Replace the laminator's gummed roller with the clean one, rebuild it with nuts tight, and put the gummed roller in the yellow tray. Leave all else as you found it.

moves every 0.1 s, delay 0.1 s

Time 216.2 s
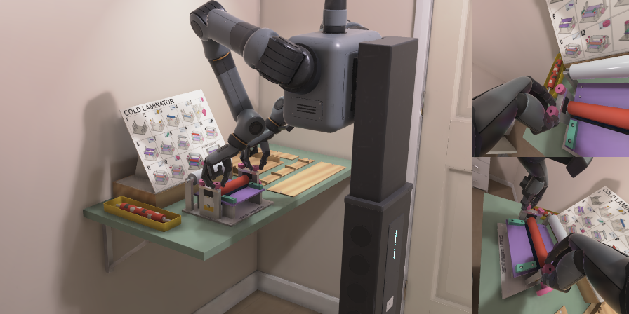C518 R514671749500600498400500507017t516528623i525561623m506561624r486543556e585564798 L484670707500600500600500494016t516470623i525436625m506438624r486457556e480542691

R503498501501521499500 L502497500500521499500
R502497500 L502497500500506500500
R501497500501501500500
hold
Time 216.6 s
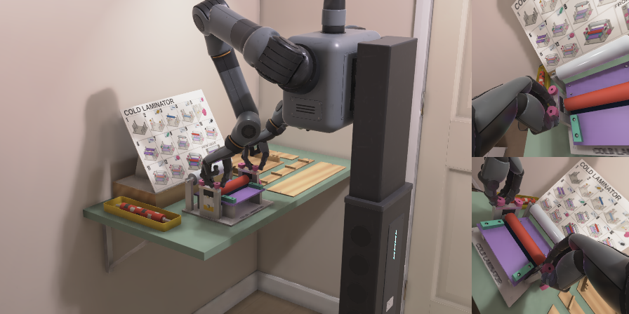C518 R515670749501600499403502525017t518529623i525563624m506562624r486543556e586568798 L484670707500600499597500475016t516470623i525436625m506438624r486457556e482540692

hold
R500498499500499501500t501515496i500494499m500492497 L500498500500499500500t501486496i499510497m500506497
R500499499500498501500t500505499i500498500m500497499 L500499500500498500500t500495499i500503499m500502499
R500498499500496500500t500499500i500501500m500501500 L500498500500496500500t500501500i500499500m500499500
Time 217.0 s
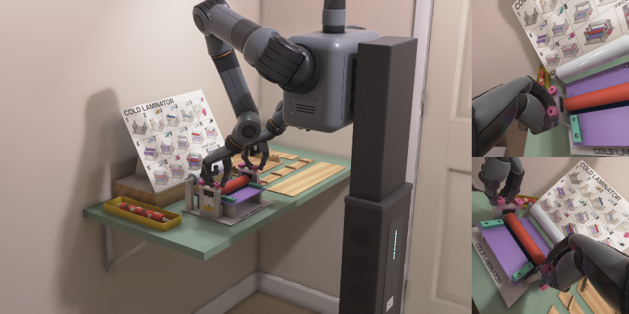C518 R515670749501600499403501524018t517529623i525563624m506562625r486543556e586568798 L483670707500600499597500476017t516470623i525436625m506438624r486457556e482540692

R501497500500490500500t500499500i500501500m500501500 L500497500500490500500i500498500m500499500
R501497500500473500500t500499500i500502500m500501500e516490500 L500497501500473500500t500501500i500498500m500498500
R500498501500456500500t500498500i500502500m500502500 L500498501500456500500t500501500i500497500m500498500
R500499501500447500500t500495500i501506500m500507500r500499502 L499499501500447500500t501504500i500495500m500494500r500501502
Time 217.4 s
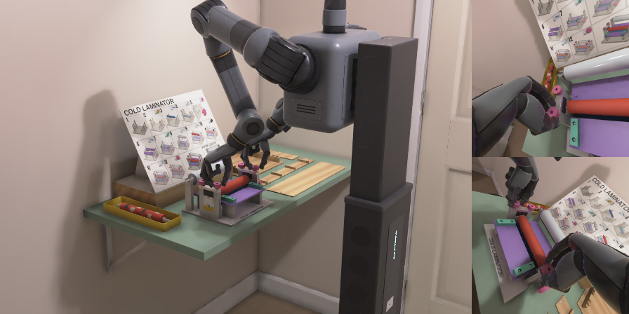C518 R515669749500600500401500486022t517526624i525566624m506564625r486543556e590564798 L484669707500600500599500515023t516473624i525433625m506434625r486457556e479543690

R499499501499445500500r500499505 L499501500500445499500t501505500m500493500r500501505
R499500500499445499500t500498500r500499505 L499501499500445499500r500501505
R499500499500445499500r500499505 L499501498500446499500m500498500r500501505
R500500499500445499500r500499505e464500497 L499501498500446499500m500501500r500501505
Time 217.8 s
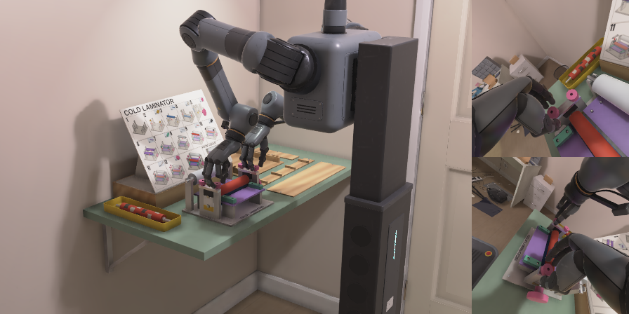C518 R514669749500600500443499418032t517523624i526571624m506571625r487542562e581559797 L483669708500600500556500583032t517478624i526429625m506428625r487458562e471552685

R500500499500445499500r500499504 L499501498500446500500r500501504
R500500500500445499500r500499503 L500500498500446500500r500501503
R500500500500445499500 L500500498500446499500
R500500499500445499500 L499501498500446499500
